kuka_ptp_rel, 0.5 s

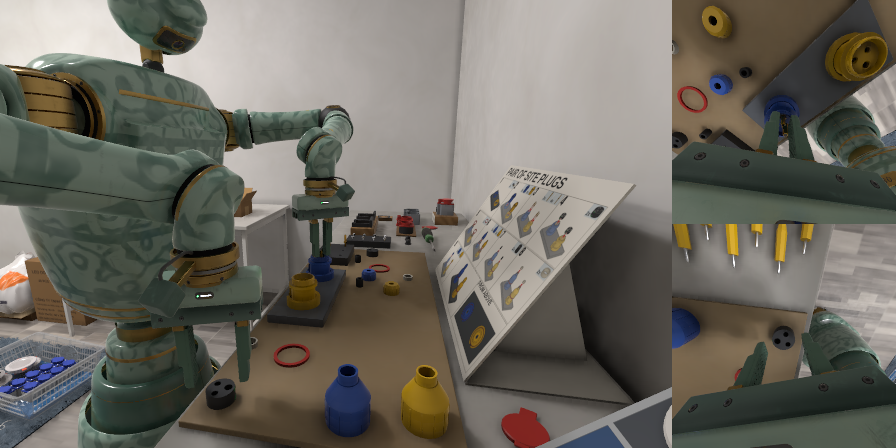R joints 101 72 -111 131 102 -88 157, 369 -303 49, 1 0 -100, -94 -34 -1, 49. L joints 106 22 -106 113 116 -89 62, 409 53 91, 0 0 -100, -82 -58 0, 14. Torso joints 272. Camera 572 -614 303, -19 96 -22, 98 19 -1

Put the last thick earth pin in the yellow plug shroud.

R: PTP_REL {A1 0.01, A2 -0.08, A3 0.00, A4 -0.01, A5 0.02, A6 -0.03, A7 0.08}
L: PTP_REL {A1 10.26, A2 10.06, A3 -0.83, A4 7.93, A5 8.56, A6 -1.25, A7 10.56}
L: GRIP(17.0)
